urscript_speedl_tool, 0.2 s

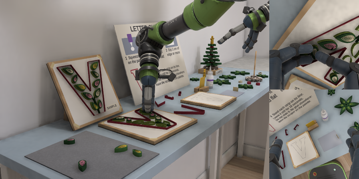R 386 125 1199, -47 78 42, 83 24 50, 126, tips 0 -75 146, 12 74 147, -12 74 147. L 38 309 935, -3 100 -7, -6 -7 -100, 3, tips 0 10 129, 12 -11 131, -12 -10 131. Base. Camera 330, 0 24 97, 100 1 0

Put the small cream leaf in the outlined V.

speedl(in_tool([0.000, 0.000, 0.000, 0.00, 0.00, 0.00]), a=5) # right
rq_move(0) # right
set_thumb([0.000, 0.000, 0.000]) # right
set_index([0.000, 0.000, 0.000]) # right
set_middle([0.000, 0.000, 0.000]) # right
speedl(in_tool([0.002, -0.001, -0.004, 0.00, -0.04, 0.00]), a=5) # left
rq_move(244) # left
set_thumb([0.000, 0.018, 0.005]) # left
set_index([0.000, -0.018, 0.003]) # left
set_middle([0.000, -0.018, 0.003]) # left
set_base([0.000, 0.000, 0.00])
